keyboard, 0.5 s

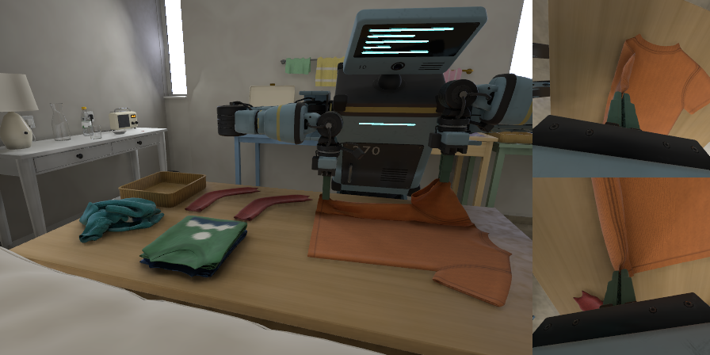R 177 292 849, 0 100 0, -25 0 -97, 3. L 464 213 758, 1 100 0, -24 0 -97, 2. Base. Camera 354, 0 27 96, 100 0 0

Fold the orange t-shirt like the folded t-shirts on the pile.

R> d1 f1 w6 z2 L> d3 w10 x2
